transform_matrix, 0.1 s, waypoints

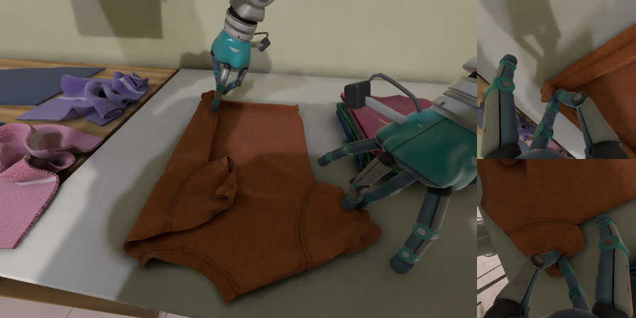R 305 -121 32, -13 36 -92, 33 -87 -38, 0, tips 0 -3 124, 75 0 122, 0 9 125, -76 0 122. L 580 120 46, 12 35 -93, 5 -94 -35, 0, tips 0 7 124, 76 0 122, 0 -1 126, -75 0 121. Base. Head 9 46. Camera 157 12 242, 69 10 -72, 15 -99 0
right matrix: 0.937 0.325 -0.129 0.305 0.350 -0.865 0.359 -0.121 0.005 -0.381 -0.924 0.032; gripper: 0.000; thumb: 0.000 -0.003 0.124; index: 0.075 0.000 0.122; middle: 0.000 0.009 0.125; ring: -0.076 0.000 0.122
left matrix: 0.992 0.054 0.116 0.580 0.010 -0.936 0.351 0.120 0.128 -0.347 -0.929 0.046; gripper: 0.000; thumb: 0.000 0.007 0.124; index: 0.076 0.000 0.122; middle: 0.000 -0.001 0.126; ring: -0.075 0.000 0.121
base: 0.000 0.000 0.000
head: 0.151 0.799

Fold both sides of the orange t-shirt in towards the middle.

right matrix: 0.937 0.325 -0.130 0.304 0.350 -0.865 0.359 -0.121 0.005 -0.382 -0.924 0.032; thumb: 0.000 0.020 0.106; index: 0.076 0.000 0.122; middle: 0.000 -0.025 0.096; ring: -0.076 0.000 0.121
left matrix: 0.992 0.029 0.122 0.580 -0.018 -0.931 0.364 0.116 0.124 -0.364 -0.923 0.043; thumb: 0.000 -0.018 0.106; index: 0.076 0.000 0.121; middle: 0.000 0.035 0.096; ring: -0.075 0.000 0.122
base: -0.001 0.000 0.000
